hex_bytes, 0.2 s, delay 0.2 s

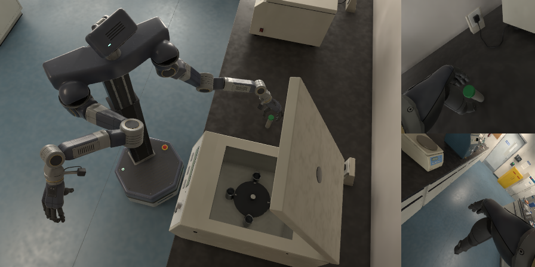R -497 1259 333, 0 100 0, -16 0 -99, 96, tips 15 -12 123, 21 106 124, 4 106 125, -13 107 122, -28 104 102. L 441 1674 967, -4 99 -14, -97 -1 24, 57, tips 15 -11 124, 21 -83 125, 4 -83 125, -12 -84 122, -27 -83 111. Camera 2638, 1 89 46, 100 -2 0

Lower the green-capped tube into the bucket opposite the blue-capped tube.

8008008008008008000008008008008008008008008008008008008008008008008067FF81A800800800689800800800800800800800800800800800800800800800
